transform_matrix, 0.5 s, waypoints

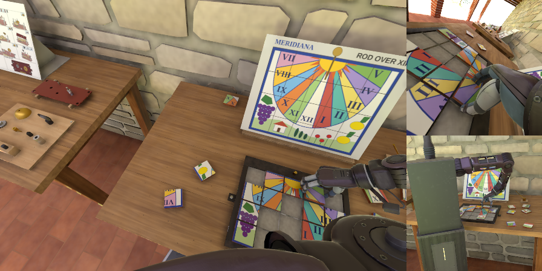R 226 -384 873, -6 14 -99, 50 86 9, 52, tips 13 6 105, 20 70 105, 5 71 106, -8 35 48, -18 35 44. Base. Camera 119 -17 1432, 55 -11 -83, -19 -98 0
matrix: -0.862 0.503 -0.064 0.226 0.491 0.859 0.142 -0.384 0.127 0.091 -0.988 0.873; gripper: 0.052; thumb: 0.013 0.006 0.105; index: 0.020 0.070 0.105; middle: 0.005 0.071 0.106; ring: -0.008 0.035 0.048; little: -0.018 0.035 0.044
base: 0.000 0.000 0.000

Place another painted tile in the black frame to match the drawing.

matrix: -0.862 0.503 -0.065 0.226 0.491 0.860 0.141 -0.384 0.127 0.090 -0.988 0.873; gripper: 0.062; thumb: 0.013 0.001 0.105; index: 0.020 0.076 0.105; middle: 0.005 0.076 0.106; ring: -0.009 0.035 0.048; little: -0.018 0.035 0.043
